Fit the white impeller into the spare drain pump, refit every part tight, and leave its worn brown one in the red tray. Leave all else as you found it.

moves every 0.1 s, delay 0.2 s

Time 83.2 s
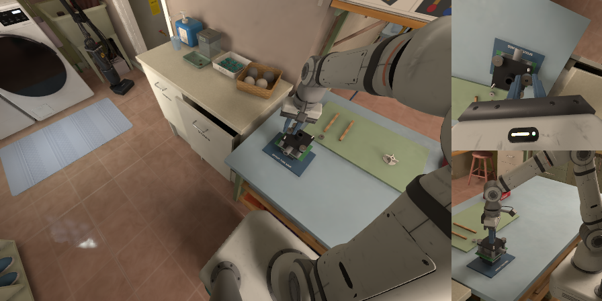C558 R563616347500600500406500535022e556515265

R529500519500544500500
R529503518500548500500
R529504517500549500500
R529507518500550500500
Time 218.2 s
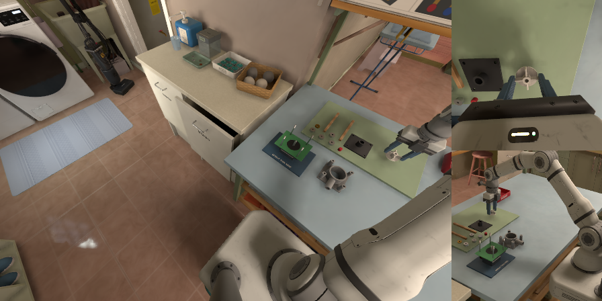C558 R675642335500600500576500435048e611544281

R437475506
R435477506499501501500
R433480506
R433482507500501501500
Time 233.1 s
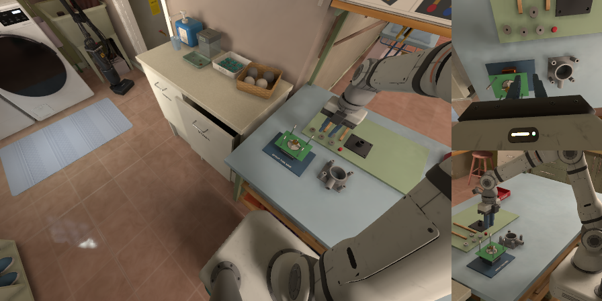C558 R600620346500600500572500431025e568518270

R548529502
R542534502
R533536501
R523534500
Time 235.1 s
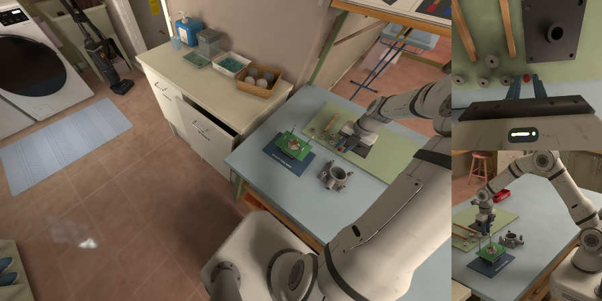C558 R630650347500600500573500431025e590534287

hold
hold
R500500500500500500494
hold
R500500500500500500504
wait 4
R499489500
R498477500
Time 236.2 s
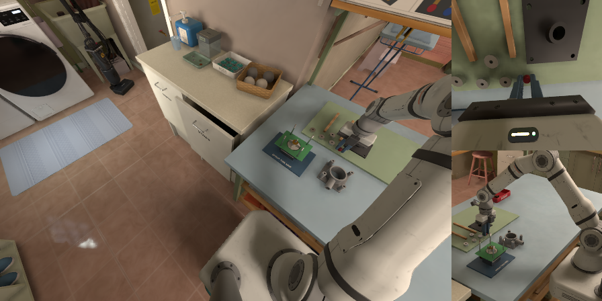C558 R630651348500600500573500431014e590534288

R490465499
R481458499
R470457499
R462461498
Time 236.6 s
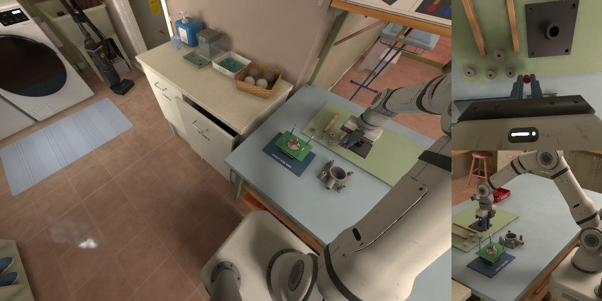C558 R627640347500600500573500431014e587531284

R456467498
R453472498
R450476498
R449480498
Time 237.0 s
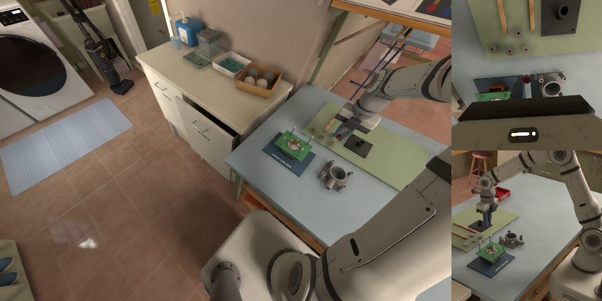C558 R614626347501600500573500431014e576522275

R448484498
R448489499
R453495498
R461501498
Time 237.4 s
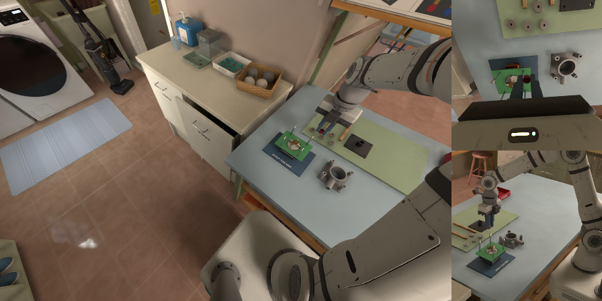C558 R590617346501600500573499431014e565517268

R473505499
R484507500
R493506500
hold
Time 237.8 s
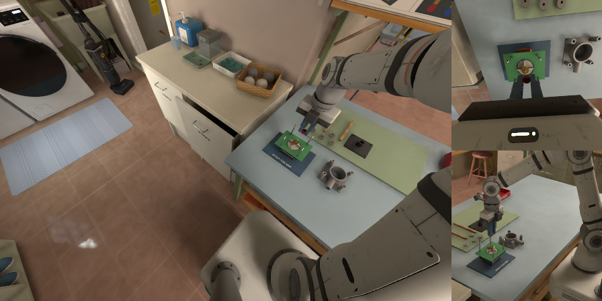C558 R576617346501600500573500431014e560515265

hold
hold
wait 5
R500509499
R500518499
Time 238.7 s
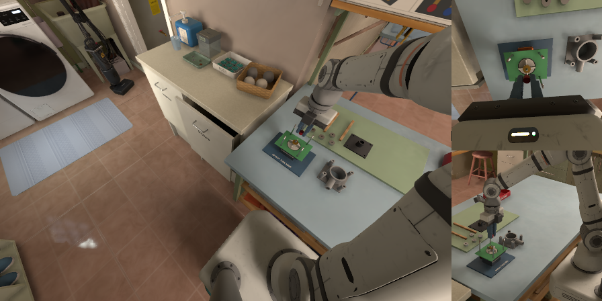C558 R574619346500600500573500431014e559515266

R500523500
R500522500
R500517500
R500511500
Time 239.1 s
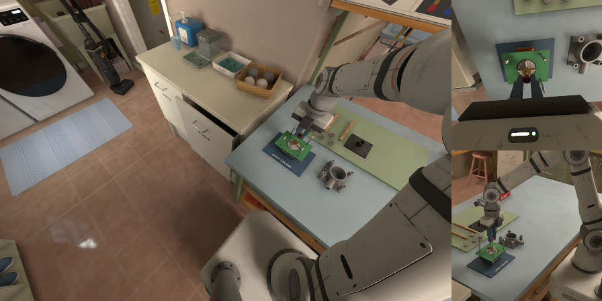C558 R574623345500600500573500431014e560516268

R500508499
R500507499
R500504500
hold
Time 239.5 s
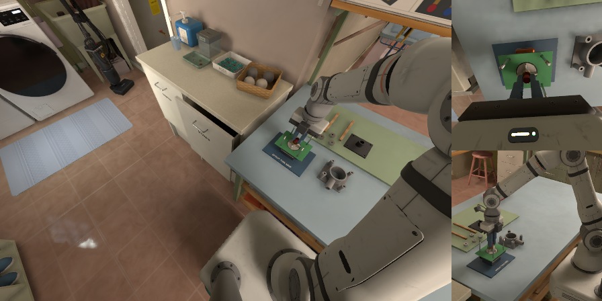C558 R574631345500600500573500431014e560518271

hold
R500503500
R500505500
R500508500
R500510500
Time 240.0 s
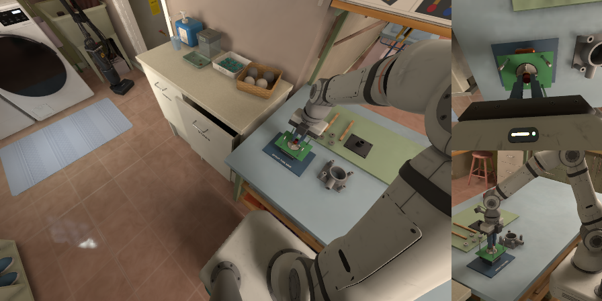C558 R574632346500600500573500431014e560518272

hold
hold
R500505500
R500501500499500500511
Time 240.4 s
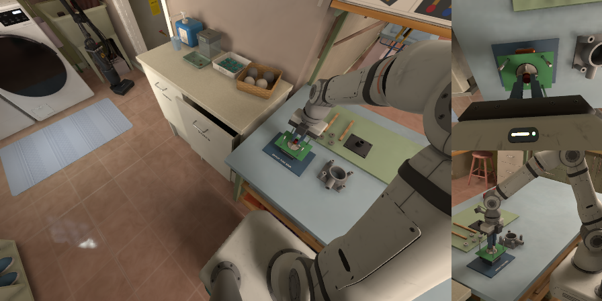C558 R574632346500600501573500431014e561518273

R500500500
hold
hold
hold
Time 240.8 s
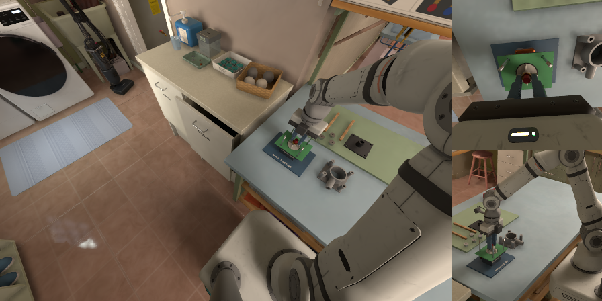C558 R574632345500600500573500431020e560518272

hold
R500488500
R500477500
R500470499
R502471497500500500540
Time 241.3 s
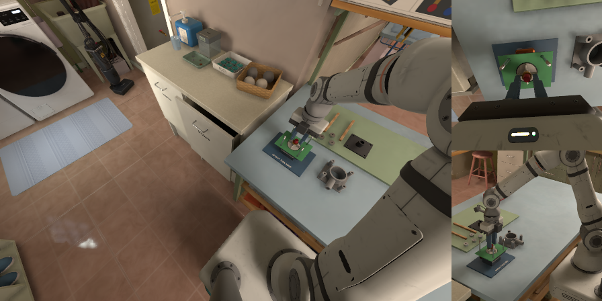C558 R574630345500600500573500431025e560518271

R512476491500500500540
R524483483500500500540
R534491476500500500540
R540497471500500500540
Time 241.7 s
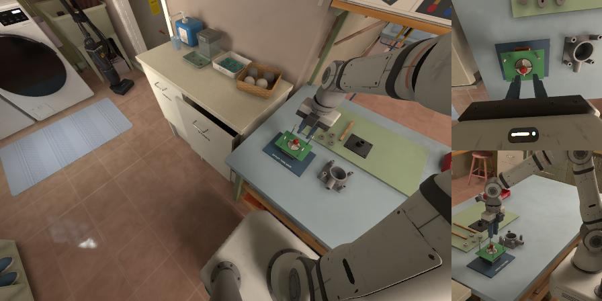C558 R577618343500600500573500431029e560515264

R542503470500500500535
R541508470
R539516471
R538523473
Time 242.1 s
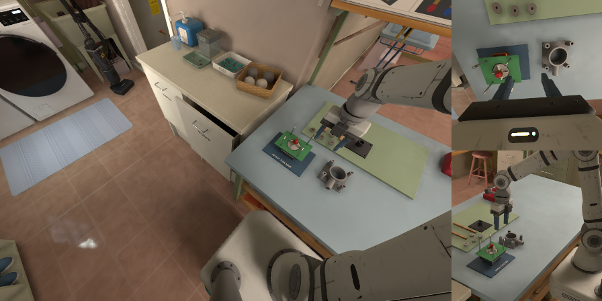C558 R591617333500600501573500431061e563513257

R534530476
R528535480
R519536486
R512533491
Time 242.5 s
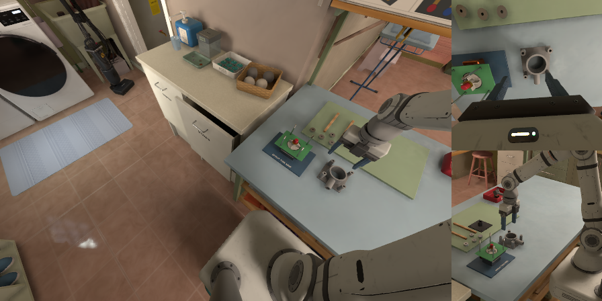C558 R609628320500600501573501431078e568514256

R506525495
R503516497
R501507499
R500502499
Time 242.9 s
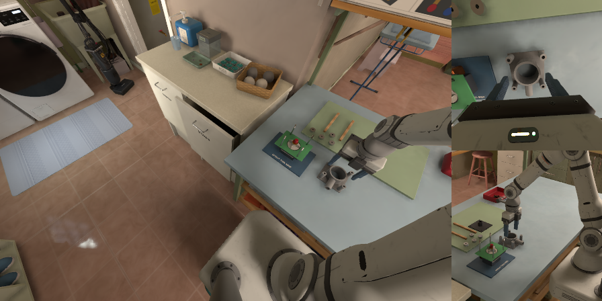C558 R613640317500600500573500431078e574516262

R500500500
hold
hold
hold
hold
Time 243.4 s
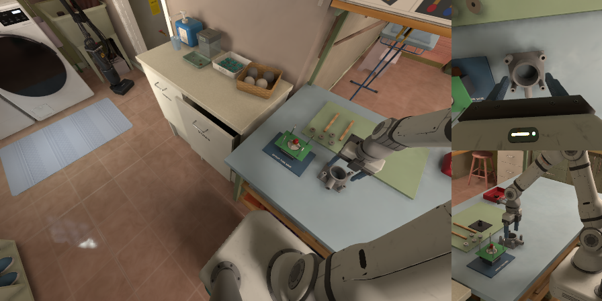C558 R613641316500600500573500431078e575517263

R500506500
R500513501
R500517501
R500517500
R499514499
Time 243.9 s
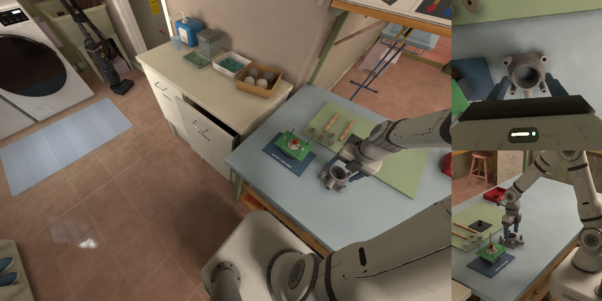C558 R613645317500600500573500431078e576518265

R500510500500500500481
R500505500
R500502500
hold
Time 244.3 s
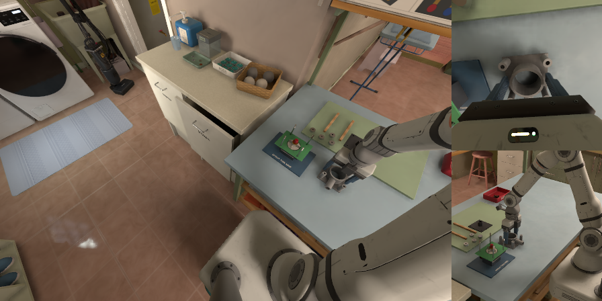C558 R613650317500600500573500431078e579520269

hold
hold
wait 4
R500489500
R499476500
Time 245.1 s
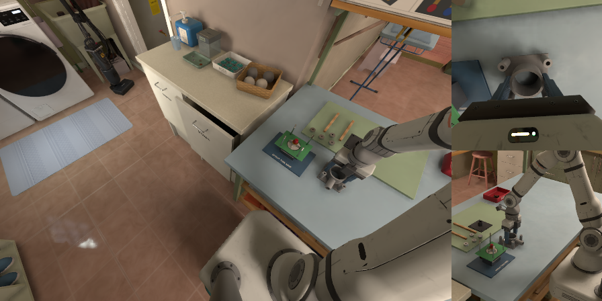C558 R613651317500600500573500431064e579520269

R497461501
R495451504
R490447508
R484448512
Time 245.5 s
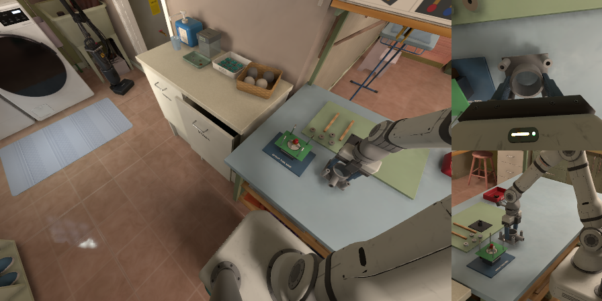C558 R613642317500600500573500431064e575517263

R476454517
R470460522
R463471527
R458481531
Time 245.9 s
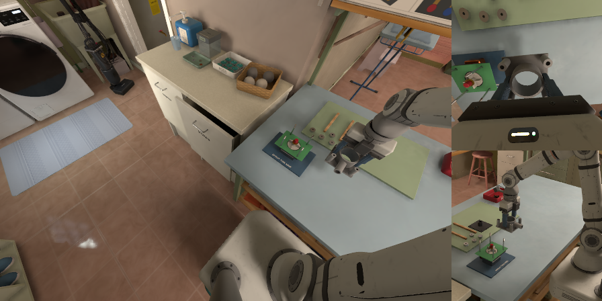C558 R606620322501600500573500431064e566513254

R456492533
R456500532
R461507528
R467510524
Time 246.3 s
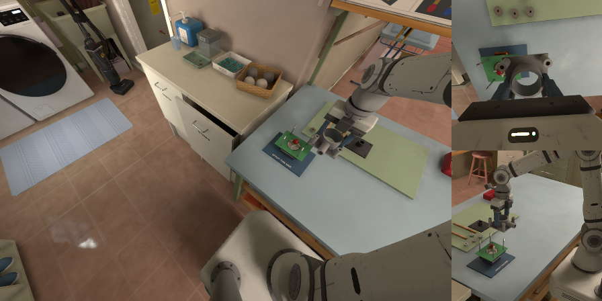C558 R590611334501600500573499431064e561513255

R477510517
R485507511
R493504505
hold
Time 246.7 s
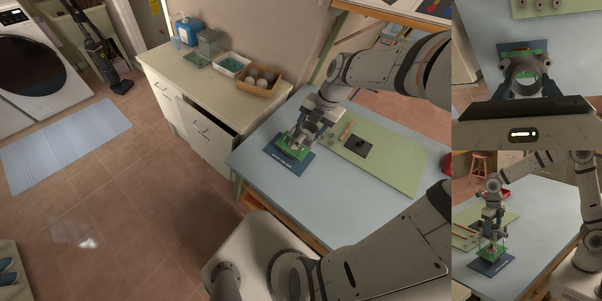C558 R576614344501600500573500431064e559514263

hold
hold
hold
hold
hold
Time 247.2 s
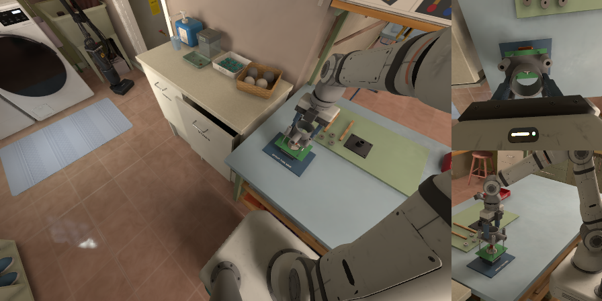C558 R574615345500600500573500431064e559515264

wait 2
R500505500
R500509500
R500510500
R500508500
hold
R500501500
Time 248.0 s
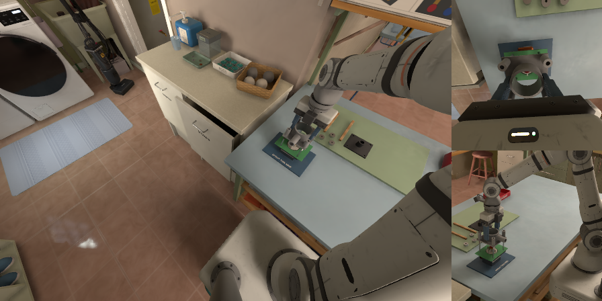C558 R574618345500600500573500431064e559515265

hold
hold
R500507500
R500516500
R500522500
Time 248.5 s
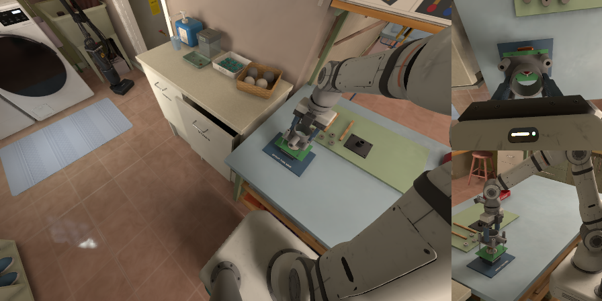C558 R574620345500600500573500431064e559516266

R500522500
R500520500
R500518499
R500514499
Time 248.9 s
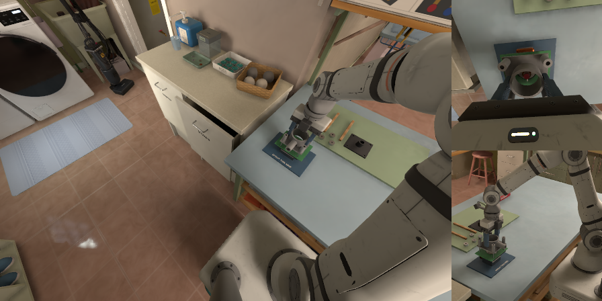C558 R574628346500600500573500431064e560517270

R500509500
hold
hold
hold
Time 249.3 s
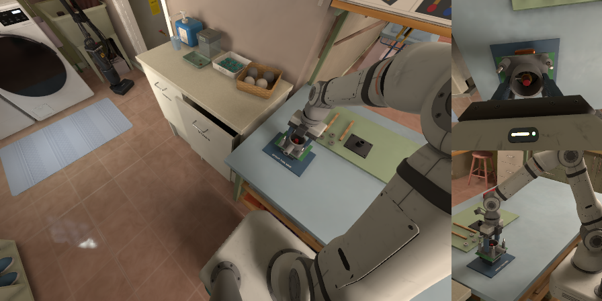C558 R574634346500600500573500431064e561519273

hold
hold
hold
hold
R500501500500500500514
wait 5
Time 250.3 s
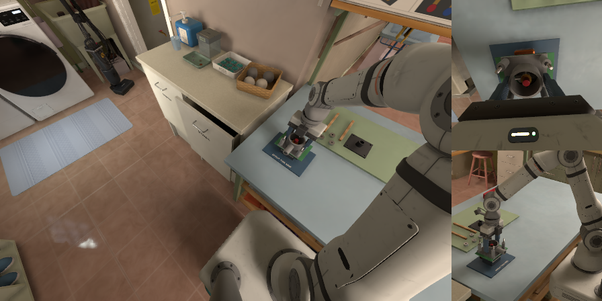C558 R574634346500600500573500431075e561519274

hold
hold
hold
R500488500
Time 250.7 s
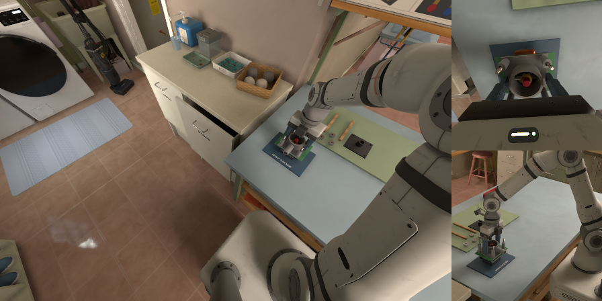C558 R574634346500600500573500431078e561519274

R500476500
R500467500
R501466500
R510472501
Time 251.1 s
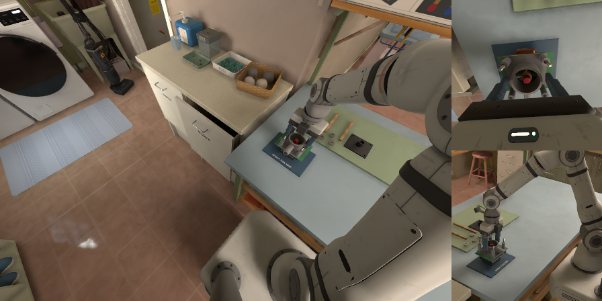C558 R574630346500600500573500431078e560518271

R521481502500500500460
R537491504
R548499504
R554505505
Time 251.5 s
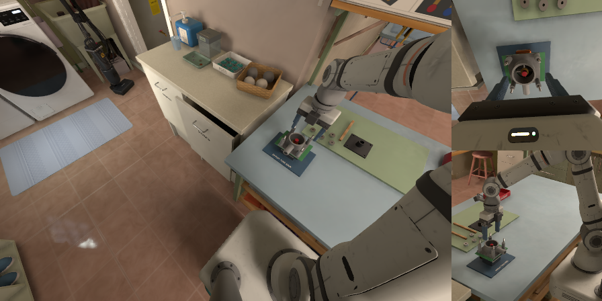C558 R578618346500600501573500431078e561516266

R554508505
R553510505
R553512505
R553514505
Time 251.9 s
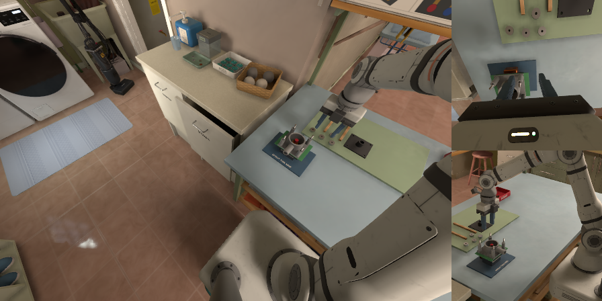C558 R599619348500600500573500431046e569519271

R552516505
R551517505
R551518505
R550520505
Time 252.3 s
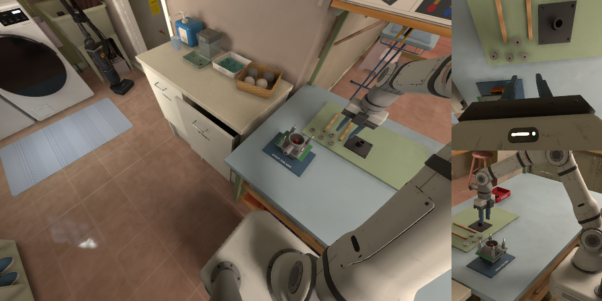C558 R622625350500600500573500431038e580525278

R547523505
R540523504
R532522503
R521518502500501499500
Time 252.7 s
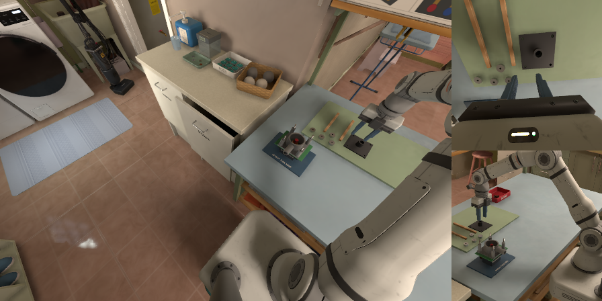C558 R640632352500600500573500431038e593534285

R512513501
R505506500
hold
hold
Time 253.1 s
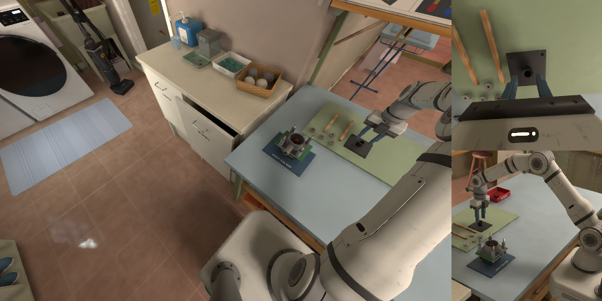C558 R653641353500600500572500431038e600541289

hold
hold
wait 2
R500509501
R500517501
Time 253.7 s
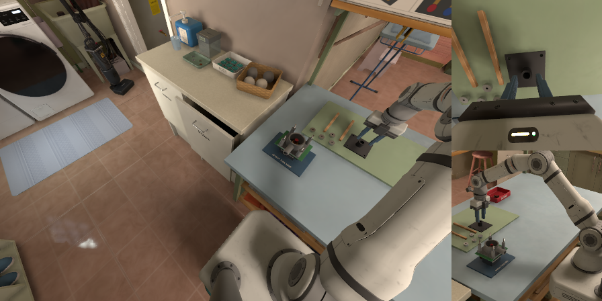C558 R653642353501600500572500431038e600541289

R500519501
R500515500500500500483
R500508499
R500503500
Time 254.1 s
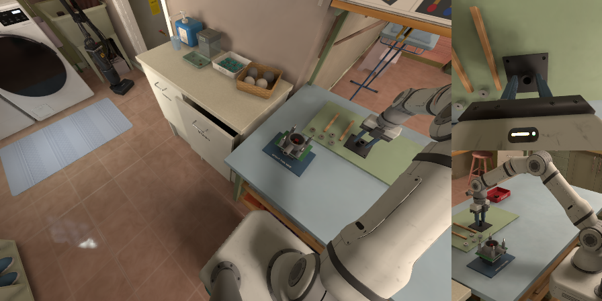C558 R653648353500600500572500431038e601544291

hold
R500500500
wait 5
R499490500
R497478500
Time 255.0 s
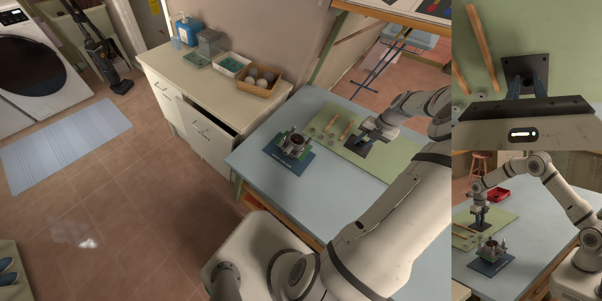C558 R653649353501600500572500431026e602544291

R489466499
R479460497
R467461497
R459465496
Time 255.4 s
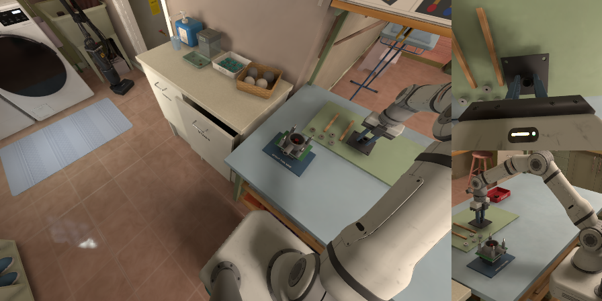C558 R652643353501600500572500431026e599541289

R454471495
R452475495
R450478495
R450481495
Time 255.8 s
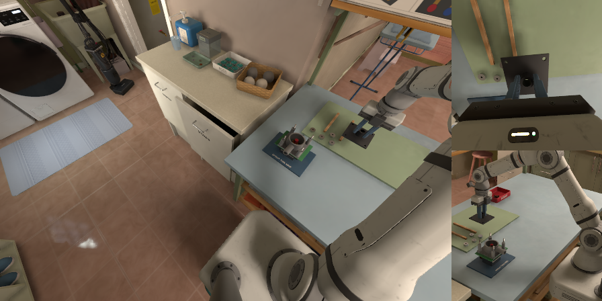C558 R635627351501600500572499431026e587529282

R449484495
R448485495500499501500
R447487495
R447490494
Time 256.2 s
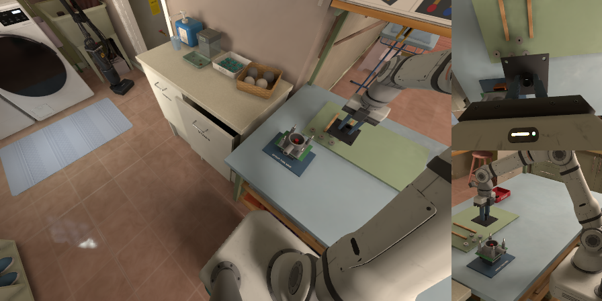C558 R614619350501600500572499431026e575521275

R447493494
R448496495
R454500496
R462504496
